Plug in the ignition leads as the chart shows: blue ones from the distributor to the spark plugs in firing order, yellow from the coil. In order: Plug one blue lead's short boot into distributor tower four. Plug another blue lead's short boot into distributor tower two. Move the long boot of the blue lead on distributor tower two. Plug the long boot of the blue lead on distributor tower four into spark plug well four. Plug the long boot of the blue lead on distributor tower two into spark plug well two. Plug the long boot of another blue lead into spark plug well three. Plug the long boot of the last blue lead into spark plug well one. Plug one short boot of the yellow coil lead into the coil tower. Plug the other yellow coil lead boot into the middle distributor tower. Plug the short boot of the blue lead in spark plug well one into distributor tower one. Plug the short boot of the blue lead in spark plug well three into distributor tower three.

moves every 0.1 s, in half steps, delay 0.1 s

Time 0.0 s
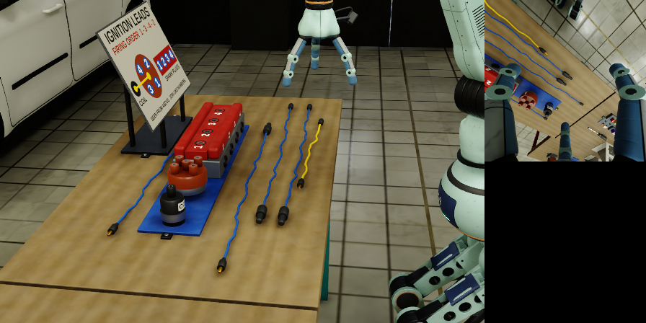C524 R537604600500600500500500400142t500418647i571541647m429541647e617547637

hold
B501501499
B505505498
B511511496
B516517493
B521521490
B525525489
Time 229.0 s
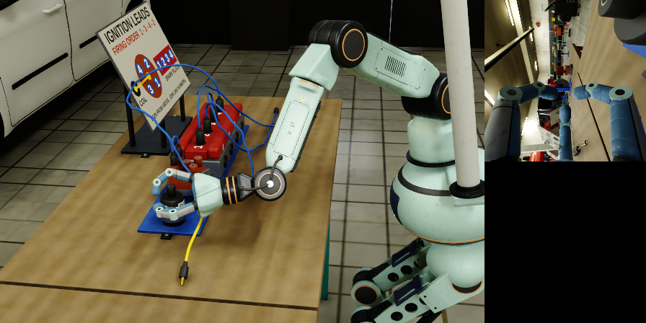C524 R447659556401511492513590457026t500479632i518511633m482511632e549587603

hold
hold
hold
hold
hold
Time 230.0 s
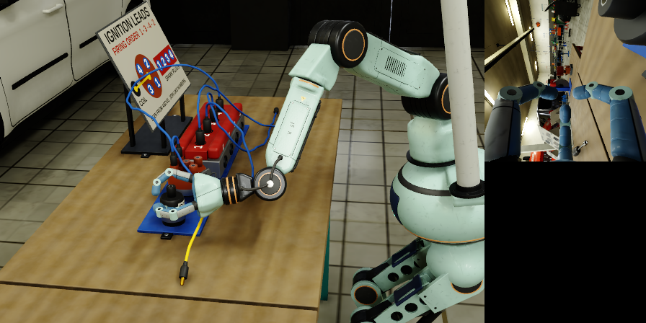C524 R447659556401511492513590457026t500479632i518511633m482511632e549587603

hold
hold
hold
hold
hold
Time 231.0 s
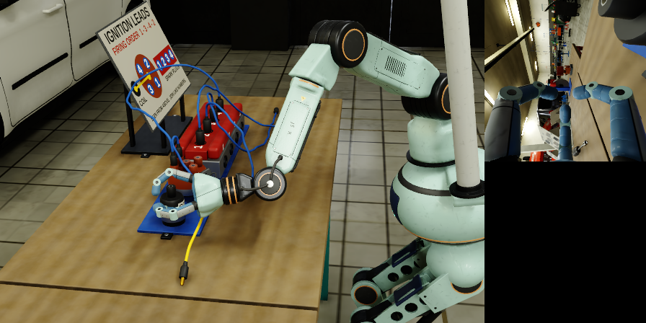C524 R447659556401511492513590457026t500479632i518511633m482511632e549587603

hold
hold
hold
hold
hold
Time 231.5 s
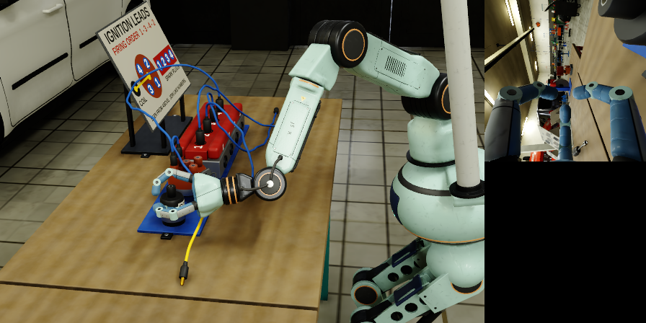C524 R447659556401511492513590457026t500479632i518511633m482511632e549587603

hold
hold
hold
hold
hold
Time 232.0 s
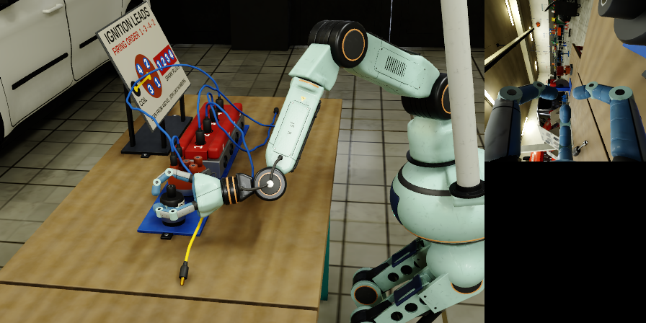C524 R447659556401511492513590457026t500479632i518511633m482511632e549587603

hold
hold
hold
hold
hold
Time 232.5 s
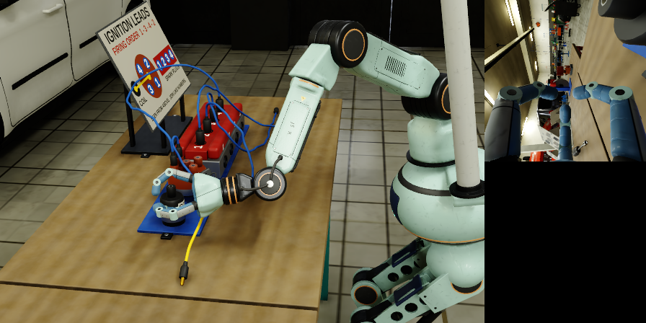C524 R447659556401511492513590457026t500479632i518511633m482511632e549587603

hold
hold
hold
hold
hold
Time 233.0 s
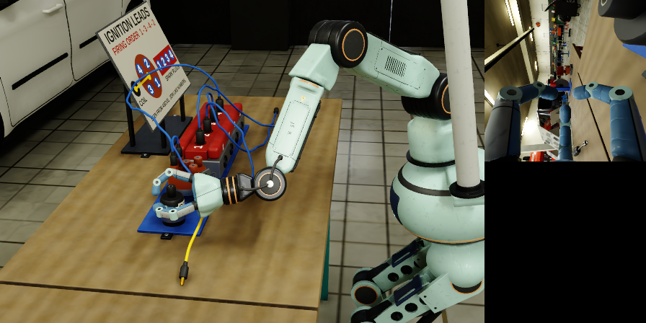C524 R447659556401511492513590457026t500479632i518511633m482511632e549587603

hold
hold
hold
hold
hold
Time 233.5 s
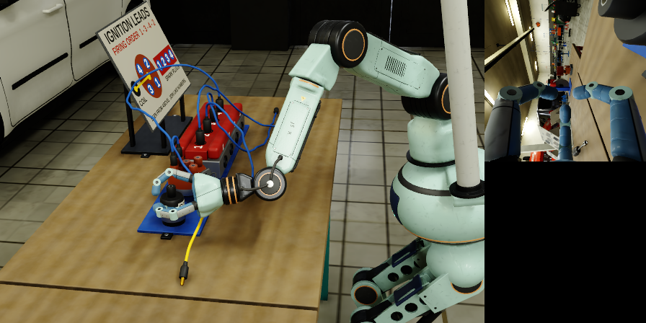C524 R447659556401511492513590457026t500479632i518511633m482511632e549587603

hold
hold
hold
hold
hold
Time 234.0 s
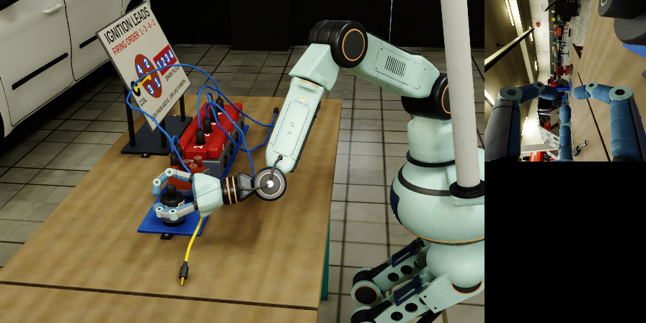C524 R447659556401511492513590457026t500479632i518511633m482511632e549587603

hold
hold
hold
hold
hold
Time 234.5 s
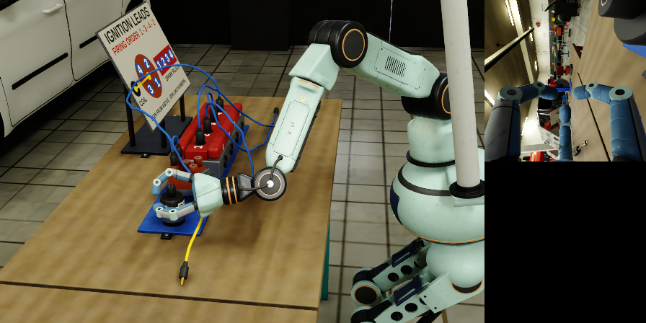C524 R447659556401511492513590457026t500479632i518511633m482511632e549587603

hold
R510482502
R521462506501502498500
R536448512502516494500
R546442519504530489500
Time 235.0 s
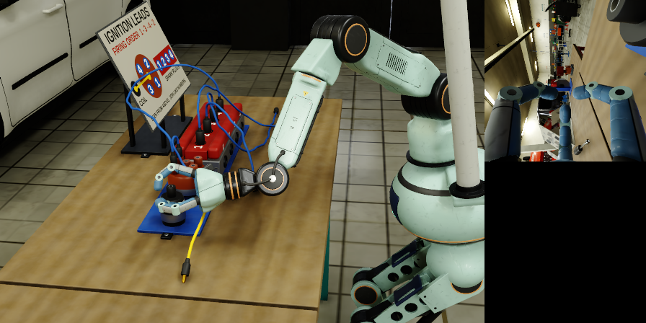C524 R449655557401511492514590458026t500479632i518511633m482511632e551583604

R555448524505538483500
R556458531506542481500
R553470534504542480500
R551480535502544479500
R549488535500546478500
